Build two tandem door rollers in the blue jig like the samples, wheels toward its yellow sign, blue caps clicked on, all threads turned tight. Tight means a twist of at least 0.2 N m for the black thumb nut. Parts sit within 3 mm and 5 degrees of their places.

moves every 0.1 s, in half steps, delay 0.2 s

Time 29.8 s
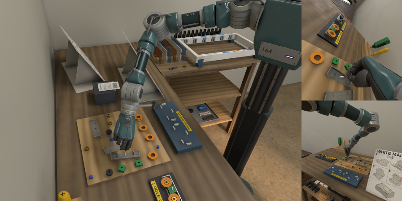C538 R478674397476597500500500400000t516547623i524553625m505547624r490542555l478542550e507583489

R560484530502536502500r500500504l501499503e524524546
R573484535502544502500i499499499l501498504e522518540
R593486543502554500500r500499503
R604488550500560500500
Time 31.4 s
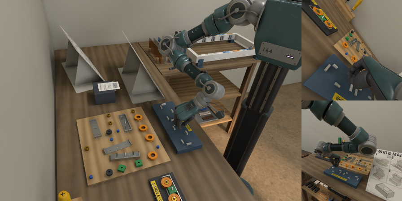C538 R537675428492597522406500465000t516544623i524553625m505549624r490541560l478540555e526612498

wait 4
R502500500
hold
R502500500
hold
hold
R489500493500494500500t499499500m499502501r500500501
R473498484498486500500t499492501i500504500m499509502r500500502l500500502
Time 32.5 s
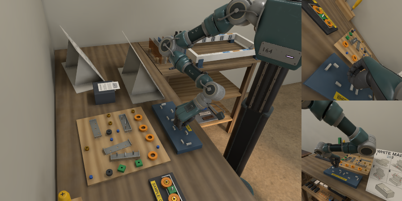C538 R537676428492597522406500465000t516544623i524553625m505549624r490541560l478540555e526612498

R454498474494472497500t499483501i501512500m500518502r500498503l501499504
R441500467492458495500t499480501i500515500m501519501r500498504
R422500457493446493500l501499503
R408500449491438493500r500500502
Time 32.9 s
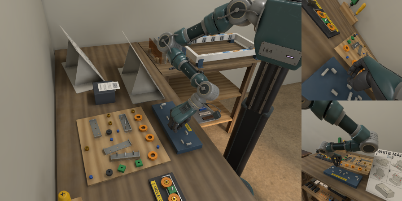C538 R526676422489598517417501445023t515528624i524565625m505567626r490539564l479539558e522605501

R397498442491434491500t500498500i500502500m501502499l500500501
R395498442491432489500r500501501e470436501
R402496447491440489500e471450485
R414496454493448491500t500501501m500499500e474462476
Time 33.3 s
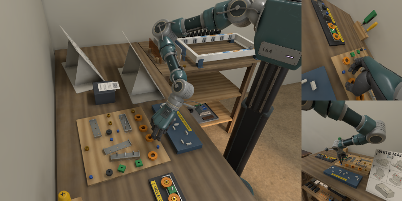C538 R508676412490599509445502416031t515523624i524569625m506570625r490540565l479539559e516592503

R427496459495454493500m500499500
R441496465495460493500
R452498472497466494500
R458498476498470496500
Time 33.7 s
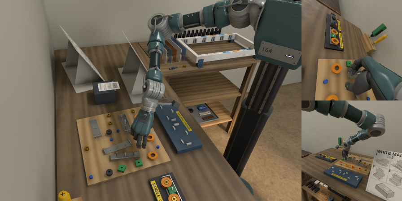C538 R492676403493600503476501403030t515524625i524569625m506569625r490540566l479539560e510586496

R460498478498470496500
R460498476499466494500e499530464
R456500472499460494500e508552455
R466508475499460494500
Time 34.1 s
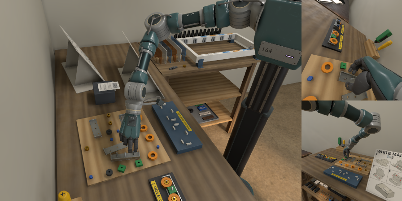C538 R481676397497600501501501400030t515524625i524569625m506569625r490540566l479539560e508586488

R480512482498470496500
R493512491498482498500
hold
hold
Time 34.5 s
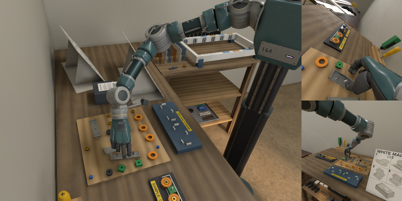C538 R476678394500600500519500402030t515524625i524569625m506569625r490540566l479539560e509594479

hold
hold
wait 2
R504496500
hold
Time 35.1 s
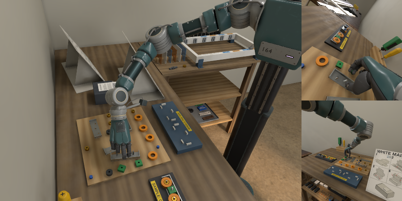C538 R476679394500600500519500402030t515524625i524569625m506569625r490540566l479539560e510594479

hold
hold
R502512500
R502526502500502500500
R504534502
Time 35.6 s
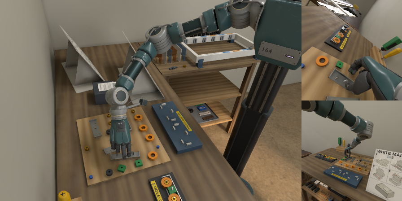C538 R476679394500600500519500402030t515524625i524569625m506569625r490540566l479539560e510595479

R502530500
R504522498
R502514500
hold
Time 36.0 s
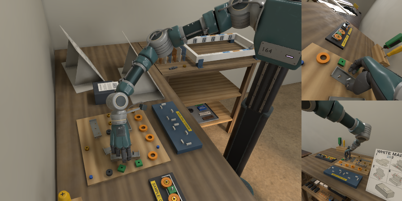C538 R476686394500600500518500402030t515524625i524569625m506569625r490540566l479539560e511599476

hold
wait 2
Rt500504500i500498500m500497500
Rt500506500i500496500m500495500
R504496500t500506500i500496500
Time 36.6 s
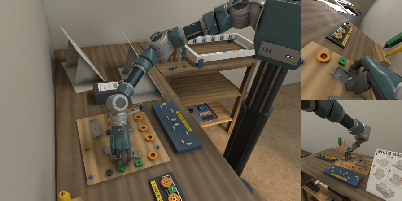C538 R476687394500600500518500402030t515524625i524569625m506569625r490540566l479539560e512599476

Rt500506500i500496500m500495500
Rt500505500i500496500m500495500
Rt500505500i500496500m500495500
Rt500503499i499500500m500499499
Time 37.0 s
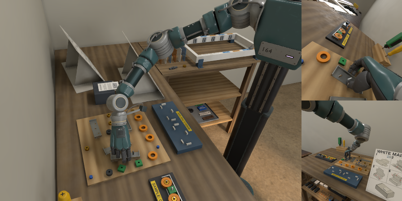C538 R476686394500600500518500402018t515531625i524564625m506564625r490540566l479539560e511599476

Rt501511497i499497499m500496498r500500499l500500499
Rt502519493i499493497m500492496r500500497l501500497
Rt502523491i499490496m500489495
R504496500t502521492i499490497r500500497
R504482500t501518494i499491498m499490496r500500497l501500497
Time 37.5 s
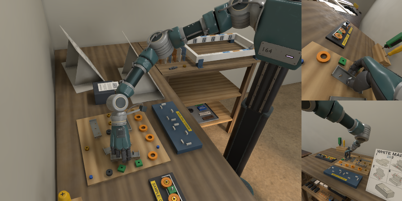C538 R476686395500600500518500402014t515534624i524563625m507563625r490540563l479539557e511599476

R504466500t501514496i499493499m499491497
R510458505500506500500t501515495i498493498r500500497
R519462510500512500500t501515495r500501497l500500498
R536466519502522500500t501517494i499492497m499491496l500500498e490460549
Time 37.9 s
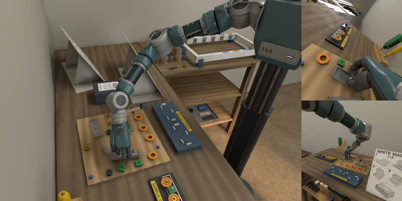C538 R477681395500600500516500401015t515533625i523563625m506563626r490540560l479539554e510596479

R550468525502530500500t501520493m499490495r500501498e491450557
R558474529500536500500t502522492i499491497m499489495r500501498l500501498
R560478530500536500500
R560480528500536498500r499501499e510478549
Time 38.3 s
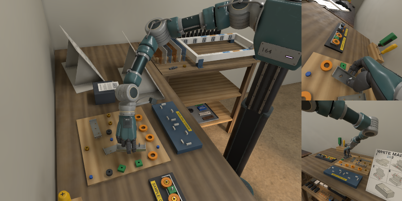C538 R485676399500600500498500400014t515533624i524562625m506562625r490541558l479539553e509587490

R562482528500538498500r499501499l500501499e519500552
R564484530502540500500e527516555
R565486532502542500500e528518551
R571488535500548500500e528518545
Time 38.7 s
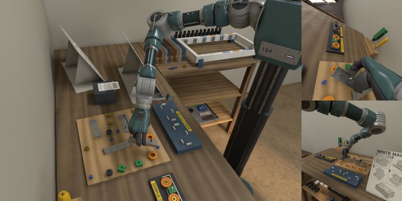C538 R497672405501600500473501404014t515533624i523562625m505562625r490542556l478541551e512585501

R583492542500556500500
R592498547502562502500
R598504547502564502500
R596510545500562502500
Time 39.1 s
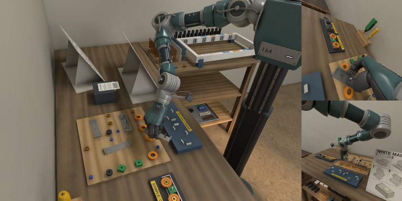C538 R513671414501600501439501421014t515533624i523562625m505562625r490542556l478541551e518590509

R589516542500558500500
R577520539500550500500
R563524532502540500500t501521492r500501500l500501500
R546522522502528500500
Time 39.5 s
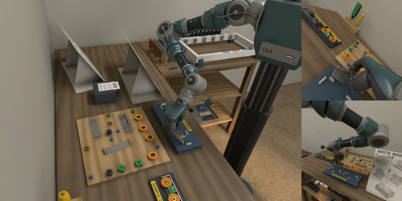C538 R531674422500600499413500451014t515533624i523562625m505562625r490542556l478541551e525601510

R531520513502518500500
R517516508
hold
hold
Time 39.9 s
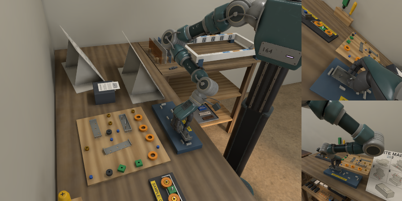C538 R538678426500600500406500465014t515533624i523562625m505562625r490543556l478542551e530609509

R502498498500500500500
hold
R502500498500504500500
R504504498500506500500
R504508498500506500500e501504492
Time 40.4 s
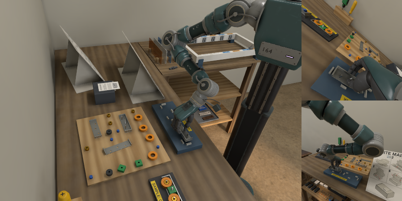C538 R538678426500600500406500465014t515533624i523562625m505562625r490543556l478542551e530609509

R502508498
R500508498
R502508500
R504508500
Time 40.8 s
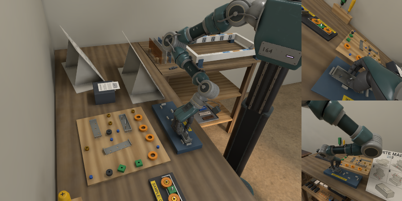C538 R538680425500600500405500468014t515533624i523562625m505562625r490543556l478542551e530610508

R504508500
R502506500
hold
hold
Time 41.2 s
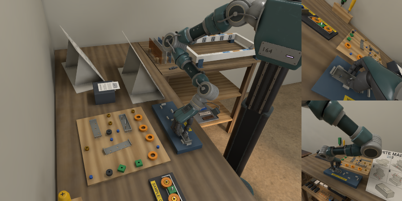C538 R538682425500600500405500468014t515533624i523562625m505563625r490543556l478542551e531611508

hold
R504500500t500511497i499495499m500494498
Rt500499500i500499500m500499500
Ri500501500m500501500
Rt500499500i500502500m500502500
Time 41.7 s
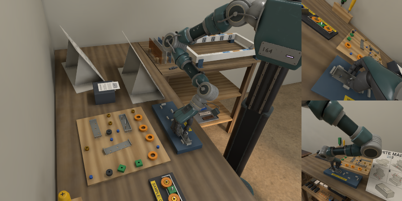C538 R538682425500600500405500468015t515533625i523562625m505563625r490543556l478542551e531611508

Rt500499500i500503500m500502500
Rt500498500i500503500m500503500
Rt500494500i500504500m500504500r500499502l501498502
Rt500495500i500502500m500503500r500498506l500499503
Rm501501500r500499505l501498506
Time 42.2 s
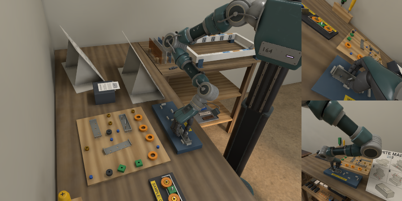C538 R538682426500600500405500468024t514528625i523567625m506567626r490542557l478541552e531611508

Rt501497500r500499503l500500504
R502490500r500500502l500500502
R502474500t501497500r500500502l500500502
R500462500500498500500r500500502
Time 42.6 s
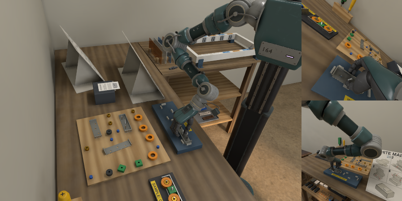C538 R538682426501600500405501468026t515527624i523568625m506568626r490541562l478540556e531611508

R498460500500494500500t499500500r500500502
R490466503500484500500t500501500r500500502l501500501
R481474506500470502500r500500502
R469480509500454500500l500500501
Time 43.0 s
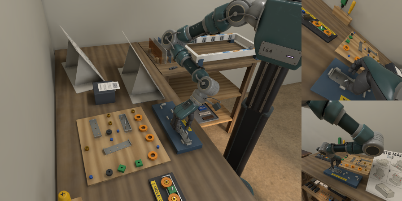C538 R536674426500600500408500461027t515525624i523568625m506568626r490541564l478540558e528606510

R459484510500440500500r500499501l500499501
R449484511500428500500
R444486515500416500500
R448486515498422498500
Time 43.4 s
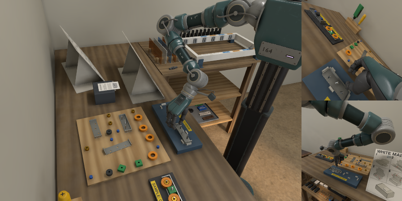C538 R528671428500600501429501430027t515526624i523568625m507568626r490540566l478539559e521587516

R461488513498440498500
R471492509498456498500
R475496508498462500500
R477496508500462500500
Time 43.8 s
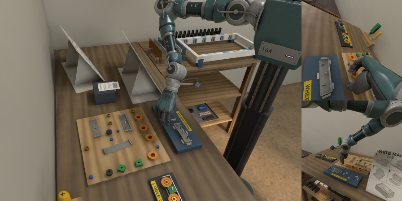C538 R519669431501600501470501405027t515526624i523568625m507568626r490540566l478539559e519571519

R479496508500466500500
R481496506498470500500
R485498507498472500500
R485500507500472500500
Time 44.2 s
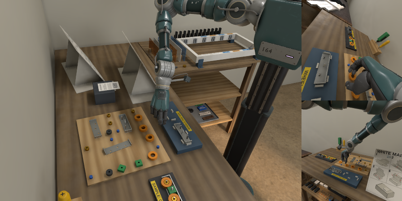C538 R514668432501600500490500400027t515526624i523568625m507568626r490540566l478539559e519568519

R488500505500472500500
R488498505500472500500
R488496503500472500500
R481498506500462500500
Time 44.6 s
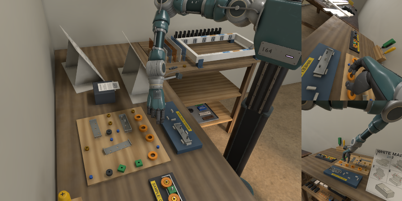C538 R509668434500600500512500401027t515526624i523568625m507568626r490540566l478539559e518568519

R471500509498448500500
R461500513498438500500e488528477
R452502516498428500500e483538464
R444504519498416500500
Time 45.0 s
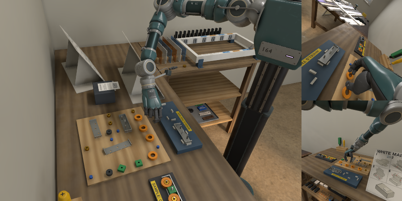C538 R503669436500600500541500409027t515526624i523568625m507568626r490540566l478539559e517572516

R442508523498408500500
R440510523500408500500
R440512523500408502500
R440514523502408502500
